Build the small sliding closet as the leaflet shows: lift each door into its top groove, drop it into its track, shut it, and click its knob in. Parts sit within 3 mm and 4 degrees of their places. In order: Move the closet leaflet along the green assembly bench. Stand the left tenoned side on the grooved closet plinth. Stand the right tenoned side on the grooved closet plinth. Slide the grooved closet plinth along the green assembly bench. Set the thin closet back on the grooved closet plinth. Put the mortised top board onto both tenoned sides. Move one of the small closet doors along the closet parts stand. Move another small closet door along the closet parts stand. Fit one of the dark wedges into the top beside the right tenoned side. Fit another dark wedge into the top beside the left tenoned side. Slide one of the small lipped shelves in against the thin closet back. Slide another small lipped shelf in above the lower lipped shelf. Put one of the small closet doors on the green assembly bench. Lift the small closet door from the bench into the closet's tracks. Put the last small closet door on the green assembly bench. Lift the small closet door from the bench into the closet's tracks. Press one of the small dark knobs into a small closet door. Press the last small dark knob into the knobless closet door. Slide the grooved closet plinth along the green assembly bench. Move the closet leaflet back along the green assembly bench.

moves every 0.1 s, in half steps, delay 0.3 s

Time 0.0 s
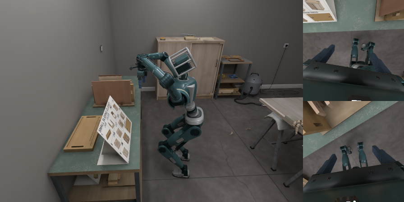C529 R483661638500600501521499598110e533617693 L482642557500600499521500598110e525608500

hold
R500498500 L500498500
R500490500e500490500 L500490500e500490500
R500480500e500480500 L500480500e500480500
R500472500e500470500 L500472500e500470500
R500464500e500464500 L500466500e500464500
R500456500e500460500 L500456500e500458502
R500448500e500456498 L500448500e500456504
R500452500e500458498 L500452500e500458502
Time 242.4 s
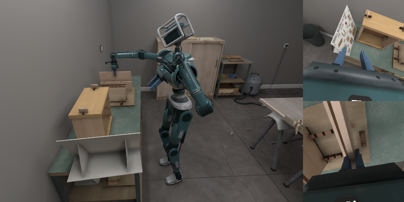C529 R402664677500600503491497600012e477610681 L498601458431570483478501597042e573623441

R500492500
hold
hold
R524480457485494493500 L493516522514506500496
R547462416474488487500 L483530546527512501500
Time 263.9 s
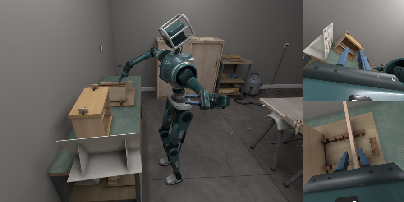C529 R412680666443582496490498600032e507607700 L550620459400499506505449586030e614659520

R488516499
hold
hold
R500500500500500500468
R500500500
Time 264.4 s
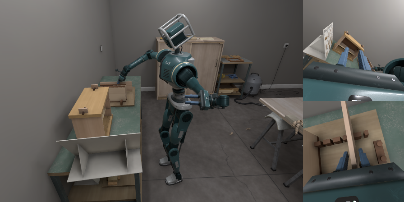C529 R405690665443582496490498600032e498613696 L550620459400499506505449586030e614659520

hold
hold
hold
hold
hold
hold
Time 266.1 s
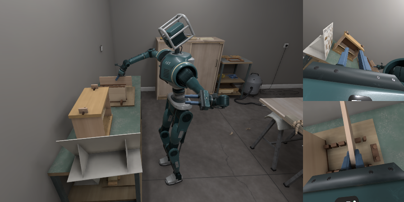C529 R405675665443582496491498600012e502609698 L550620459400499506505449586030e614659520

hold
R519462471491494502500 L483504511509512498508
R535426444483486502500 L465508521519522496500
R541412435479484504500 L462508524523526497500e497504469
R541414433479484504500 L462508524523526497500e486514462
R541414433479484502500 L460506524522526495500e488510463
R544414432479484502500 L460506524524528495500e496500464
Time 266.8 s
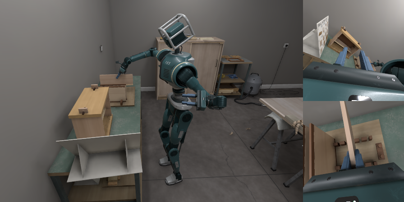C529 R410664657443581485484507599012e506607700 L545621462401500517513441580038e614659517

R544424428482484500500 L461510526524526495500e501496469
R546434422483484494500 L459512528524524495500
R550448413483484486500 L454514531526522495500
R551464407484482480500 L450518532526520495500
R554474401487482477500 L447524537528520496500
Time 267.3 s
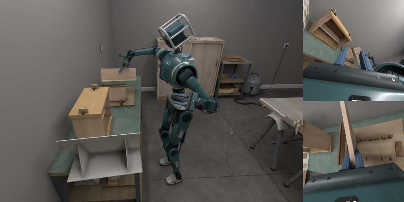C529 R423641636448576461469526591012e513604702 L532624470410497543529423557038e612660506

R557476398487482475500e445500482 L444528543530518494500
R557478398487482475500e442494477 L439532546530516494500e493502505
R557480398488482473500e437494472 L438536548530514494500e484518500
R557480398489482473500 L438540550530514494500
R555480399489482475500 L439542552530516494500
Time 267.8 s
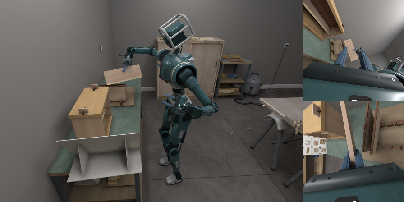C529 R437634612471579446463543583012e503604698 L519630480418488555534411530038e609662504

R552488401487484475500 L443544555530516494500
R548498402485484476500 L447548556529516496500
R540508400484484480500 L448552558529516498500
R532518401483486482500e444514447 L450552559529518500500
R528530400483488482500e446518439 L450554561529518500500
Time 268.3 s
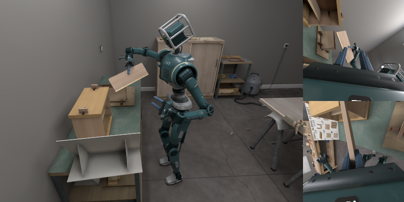C529 R452630585500577436464560572012e484604688 L502641495426474562532405498038e602668505

R524536399483488484500 L452556561529518500500
R522538400483488486500 L457552558527518500500
R521538402483490486500 L460546553525516499500
R521538406485490486500 L474530533516510500500
R518534416487490487500 L489514514
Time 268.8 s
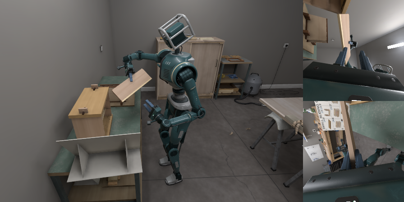C529 R461637557522565427466575557012e469609672 L488656512437455564529411466038e590676512

R512522445490494492500e487528456 L497504503500502500500
R505510477
R499502496 L502500500500500500500
R498500500498500500500
hold
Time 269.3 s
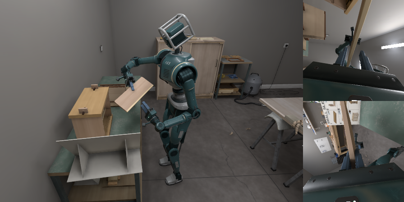C529 R466646536534553422471584545012e460620653 L483661518442448563527415455038e582679515

L500500500
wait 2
L488490510500498502500
L475480521
L466472532500498502500
L463466537
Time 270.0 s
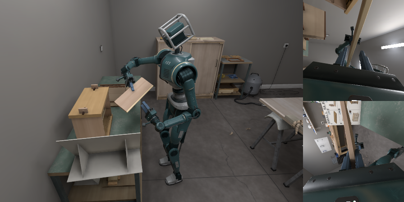C529 R466646536534553422471585544012e460621653 L484661518442448563527415455038e582679515

L463466539
L467470538
L473476529
L482484519
L492492508
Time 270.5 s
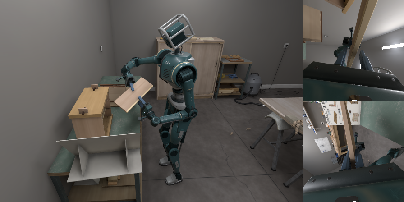C529 R466646536534553422471585544012e460621653 L474653527442447562529415455038e575680520

hold
hold
L500500500500500500462
hold
hold
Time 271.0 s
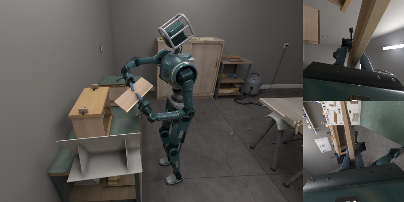C529 R466646536534553422471585544012e460621653 L470650531441448562529415455038e574681520

hold
hold
R502498500497500497500
hold
hold
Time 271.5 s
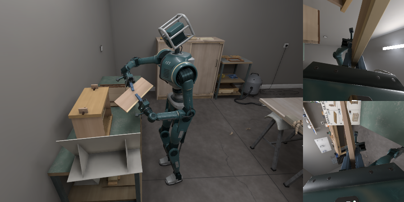C529 R466646536534553422470584545012e460621653 L470650531441448562529415456012e574681520

R500498498500500498526
hold
hold
hold
hold
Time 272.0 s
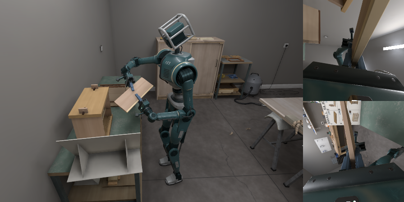C529 R466646536534553422471585545015e460621652 L470650531441448562528415456012e574681520

hold
R500500502
R495494513
R491484525
R485474542
R480464553
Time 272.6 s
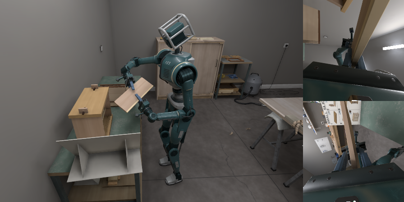C529 R466646536535553422471585544038e460621653 L470650531441448562529415456012e574681520

R477462556
R480466553
R486478534
R495490515
hold
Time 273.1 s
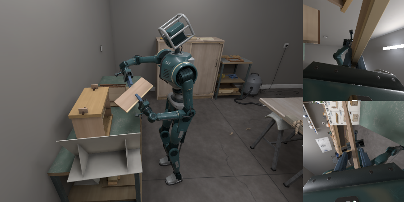C529 R461638547534553422471585545038e464618662 L470650531441448562529415456012e574681520

hold
R500500500
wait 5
R502500500
hold
hold
hold
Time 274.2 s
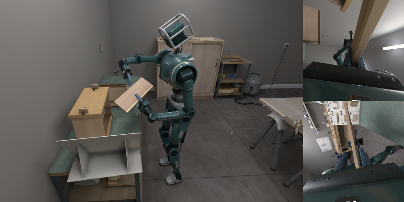C529 R459635552535553422471585545038e465617665 L470650531441448562529415456012e574681520

R506502546511504506500e520474539 L494510480490498490500
R512504595522508511500 L486520460480494479500
R516500612526508512500 L486522452476492476500
R514500612528508512500 L484522453478490477500
R513502609528508510500 L477522464481486482500
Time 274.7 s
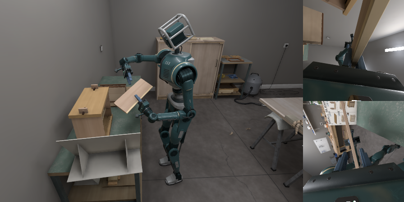C529 R460636559531558425470581550038e467615668 L469652528438455564524411461012e574681518

R515502610528508510500 L470524477486480489500
R514502612528508512500 L461524491491472494500
R514502614528508512500 L455526500494468499500
R513502611528508510500 L454524494494468499500
R513500611528508510500 L453522480493468494500
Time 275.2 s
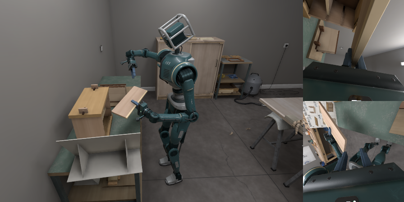C529 R464636590518578440467562571038e484607688 L463659518423478560512403480012e576680506

R514498614530508513500 L453522463490470488500
R516500614530508513500 L455520453489470485500
R514500612528508510500 L460516448489472485500
R512498613528508510500 L464514451489478485500
R512498615528508510500e577504513 L477508466492486490500
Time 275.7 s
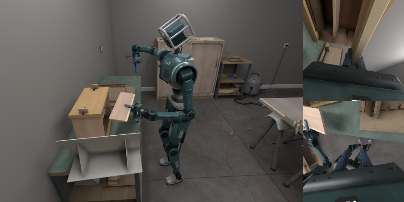C529 R467636621503592462468537587038e506604700 L450665513407488535510401492012e573681514

R514498616530508513500e578508507 L489502483497492497500
R513498609528508512500e575506502
R513498599525508509500
R508496565517504506500
R504498529510502502500
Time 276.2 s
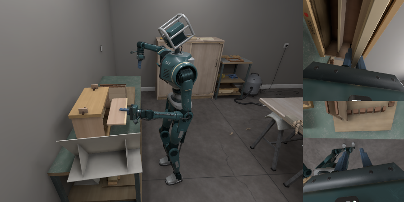C529 R471635651491599487473510596038e529604704 L443668504402499520501400500012e568682512

R500500510
hold
L500498500
hold
hold
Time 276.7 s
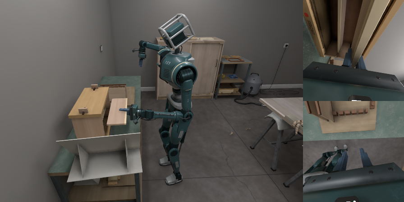C529 R472635663487599498475499597038e539604703 L443668504402499520501400500012e568682513

hold
L500498500500500500500
L500496500
hold
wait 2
L492498500
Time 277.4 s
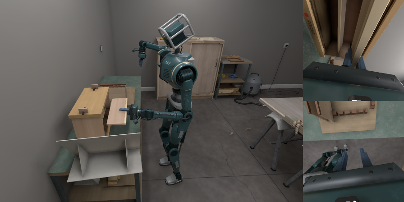C529 R472635663487599498475499597038e539604704 L443668504402499521501400500012e567682513

L484498499
L482496498
L484498499
L490498500
L496498501
hold
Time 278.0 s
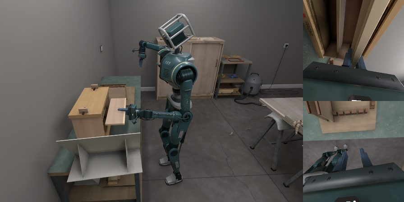C529 R472635663487599498475499597038e539604704 L440668503402499520501400500012e565682512

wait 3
L500500500
L496500499
L490498498
L488498497
L490498500
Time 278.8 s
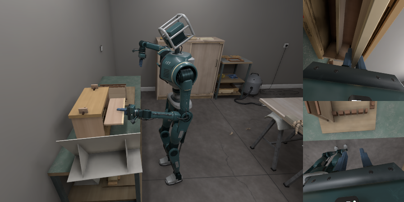C529 R472635663487599498475499597038e539604704 L439668503402499520501400500012e563682512

L490498500500500500500
L490498500
L490500500
L490498500
L494498499
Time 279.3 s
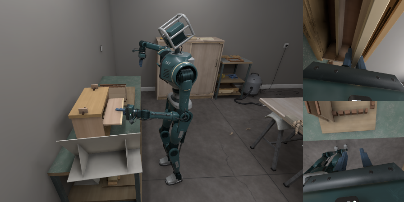C529 R472635663487599498475499597038e539604704 L436668503402499520501400500012e560682512

hold
hold
hold
L474498496
L448498495
L438498495
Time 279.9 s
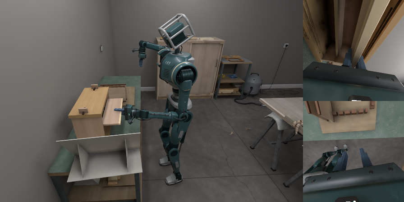C529 R472635663487599498475499597038e539604704 L434668503402499520501400500012e558682511

L442498493500500500500e442494495
L444498494e442492495
L442498493
L440498493
L440498493
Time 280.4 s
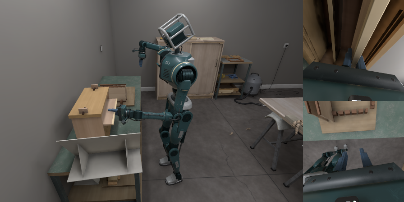C529 R472635663487599498475499597038e539604704 L421668501402500520501400500012e546681509

L442498493500500500500
L446498494
L456498495
L470498498500500500500
L482498498
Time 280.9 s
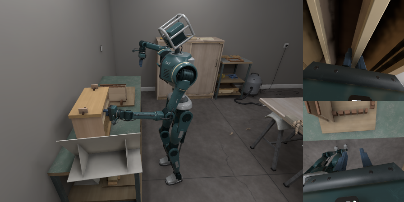C529 R472635663487599498475499597038e539604704 L405668499402500520500400500012e531677507

L488498497500500500510
L494498499500500500509
L498498500
hold
hold
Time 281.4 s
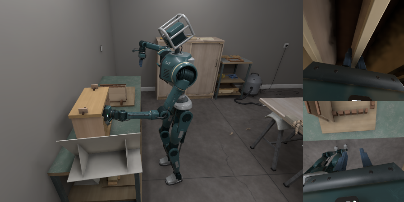C529 R472635663487599498475499597038e539604704 L397668499402501521499400500012e523673505

hold
hold
hold
L500502500
hold
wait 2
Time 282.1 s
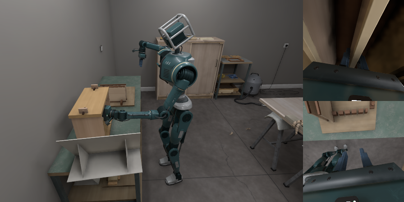C529 R472635663487599498475499597038e539604704 L396668499402500521500400500021e523673505

L524500495500500500509
L552500489
L578500482
L596498480
L600498481
L601498485
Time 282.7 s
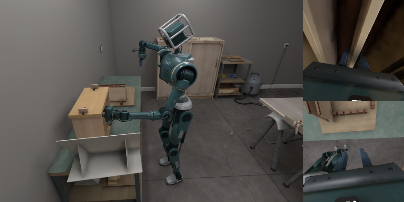C529 R472635663487599498475499597038e539604704 L402668497402500521500400501029e528676505

L605500490e596514509
L607500499
L605500505
L603500506
L599500505
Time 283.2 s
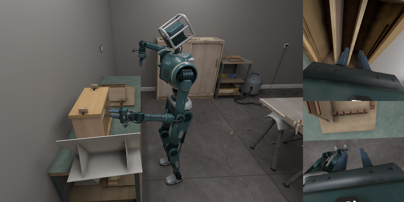C529 R472635663487599498475499597038e539604704 L429668493402501520499400500030e553682505

L589498505
L557500502
L524500501
L508500502
hold
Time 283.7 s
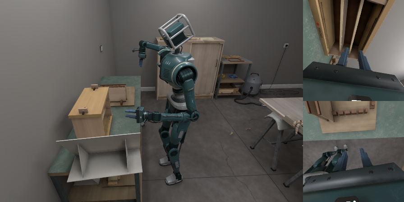C529 R472635663487599498475499597038e539604704 L457668494402501520499400500030e581679508

hold
hold
B500498495
B499493481
B499487463
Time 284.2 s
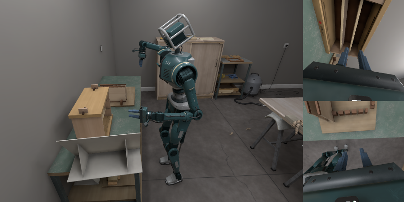C529 R472635663487599498475499597038e539604704 L461668494402500521500400500030e584678509

B498483451
B498482449
B499485459
B499491476
B500496488
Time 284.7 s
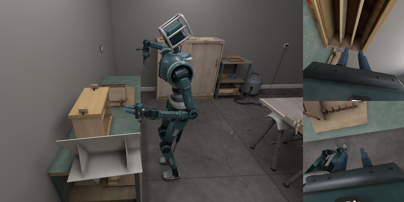C529 R485635681487599500489499599038e557604712 L450668515406500534500400500030e574678513

B501494481
B501488465
B501483452
B501482449
B501485457
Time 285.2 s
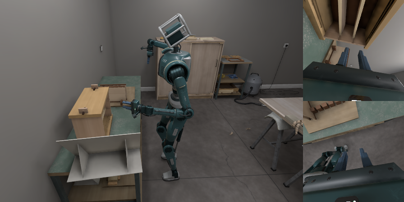C529 R493634690487599501497499600038e565604715 L445668527409500541500400500030e569678515

B501491474
hold
hold
hold
hold
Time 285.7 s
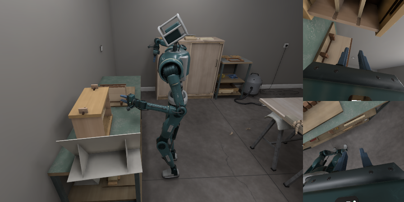C529 R509635706487599502512499599038e585604720 L437667553416500554500400501030e558678522

hold
hold
hold
L498496510489508508500
L497492521478518515500
L496492525474520518500
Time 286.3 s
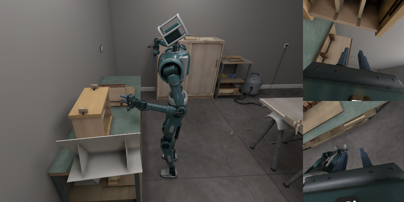C529 R508635706487599503511499599038e585604720 L437668552416500554500400500030e558678522

L496492525474522518500
L497492523474522516500
L497492523474520518500
L496492525474520518500
L496492525474520518500
